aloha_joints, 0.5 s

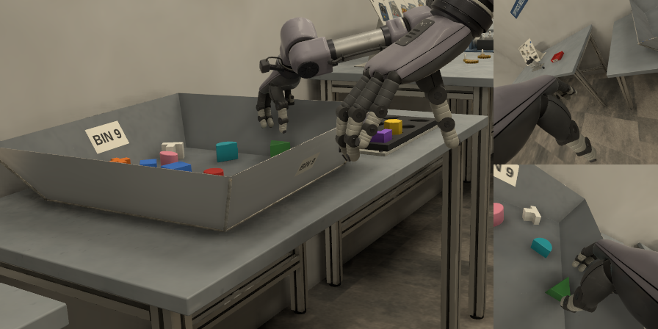R joints 19 10 60 -26 -66 75, 527 -456 805, 0 1 -100, 36 -93 -1, 60, tips 15 9 125, 24 84 125, 5 85 126, -11 40 66, -27 38 60. L joints 1 27 112 23 -75 10, 487 386 956, 0 0 -100, -100 0 0, 96, tips 15 12 123, 26 -105 124, 5 -106 125, -16 -106 122, -40 -102 103. Torso joints 541. Base. Camera 712 1146 1149, -7 -96 -26, -99 9 -6
[0.024, 0.472, 1.957, 0.394, -1.301, 0.179, 1.00, 0.015, 0.012, 0.123, 0.026, -0.105, 0.124, 0.005, -0.106, 0.125, -0.016, -0.106, 0.122, -0.040, -0.102, 0.103, 0.330, 0.174, 1.043, -0.458, -1.152, 1.310, 0.63, 0.015, 0.009, 0.125, 0.024, 0.084, 0.125, 0.005, 0.085, 0.126, -0.011, 0.040, 0.066, -0.027, 0.038, 0.060, 0.541, 0.000, 0.000, 0.000]

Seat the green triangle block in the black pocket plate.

[0.024, 0.472, 1.957, 0.394, -1.301, 0.179, 1.00, 0.015, 0.012, 0.123, 0.026, -0.105, 0.124, 0.005, -0.106, 0.125, -0.016, -0.106, 0.122, -0.040, -0.102, 0.103, 0.367, 0.160, 0.843, -0.524, -1.002, 1.409, 0.44, 0.015, 0.016, 0.125, 0.023, 0.075, 0.125, 0.005, 0.073, 0.126, -0.012, 0.040, 0.066, -0.027, 0.038, 0.060, 0.541, 0.000, 0.000, 0.000]
